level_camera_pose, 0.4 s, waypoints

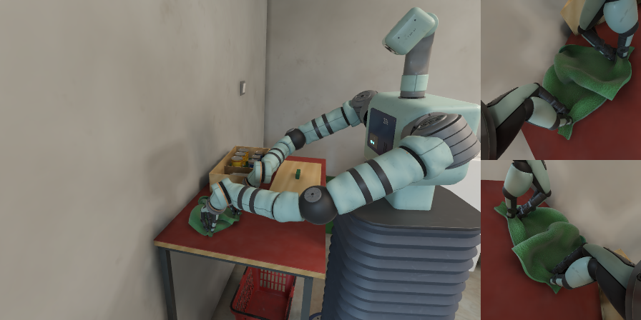R -20 548 922, -1 100 0, -91 -1 41, 1, tips 12 30 105, 18 43 106, 4 44 106. L -107 549 816, 0 100 0, 70 0 -71, 0, tips 13 -30 105, 18 -42 106, 4 -41 105. Base. Camera 564, 0 34 94, 100 0 0
R495637481499600500409499541001t500500500i500500500m500500500 L473637454500600500570500429000t500500500i500500500m500500500 B500500500

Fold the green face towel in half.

R495625483500600500409500541000t506541475i497473484m500486492 L474625454t505460476i497526485m500513492
